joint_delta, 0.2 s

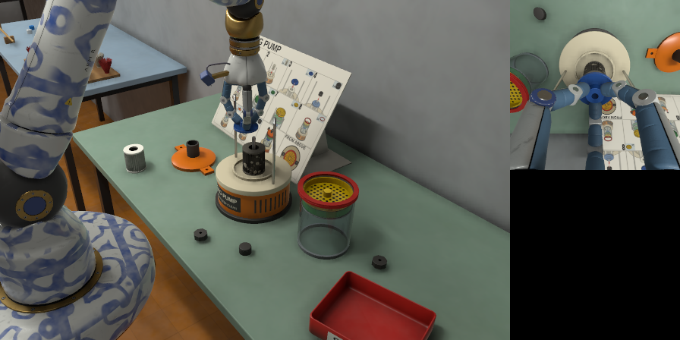R joints -8 24 18 94 -8 64 -41, 499 170 219, 1 0 -100, 37 93 0, 18, tips 0 -16 146, 14 9 146, -15 9 146. Torso joints 465. Base. Camera 85 -644 665, 40 75 -53, 88 -47 0

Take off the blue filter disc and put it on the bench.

R494451508592510458519485t500511495i489493493m513492493 B500500500
